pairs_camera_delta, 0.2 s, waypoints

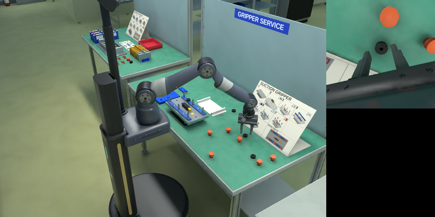R 511 144 1771, 5 84 54, -96 -12 27, 44. Base. Camera 1140, -5 -84 -54

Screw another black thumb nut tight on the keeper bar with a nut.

position x=+0 y=-1 z=+1 rotation rx=+0.2 ry=+0.4 rz=+0.3 | base forward=+0 left=+0 turn_left=+0.0
